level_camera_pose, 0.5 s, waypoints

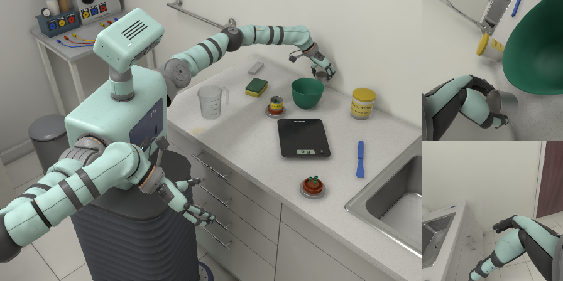R -45 735 680, 73 54 42, 31 29 -90, 81, tips 13 -10 103, 18 89 104, 3 90 105. L 417 954 1550, 15 96 25, -86 0 52, 44, tips 12 -11 105, 20 -68 105, 5 -67 105. Base. Camera 1031, -2 64 77, 100 4 0
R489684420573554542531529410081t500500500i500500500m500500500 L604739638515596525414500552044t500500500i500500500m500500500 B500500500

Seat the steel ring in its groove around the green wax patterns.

R489684420573554543531530410081 L604719629516596524417500556029t503466490i498520496m500518494
